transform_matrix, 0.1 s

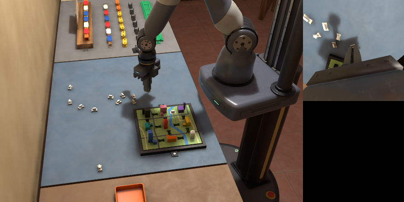R 371 -131 901, 0 0 -100, -87 -49 0, 5. Base. Camera 753 916 1768, -27 -71 -64, -93 36 -1
matrix: 0.493 -0.870 0.002 0.371 -0.870 -0.493 -0.002 -0.131 0.003 -0.001 -1.000 0.901; gripper: 0.005
base: 0.000 0.000 0.000

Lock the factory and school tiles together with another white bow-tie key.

matrix: 0.326 -0.946 0.003 0.351 -0.946 -0.326 0.002 -0.085 -0.001 -0.004 -1.000 0.916; gripper: 0.000
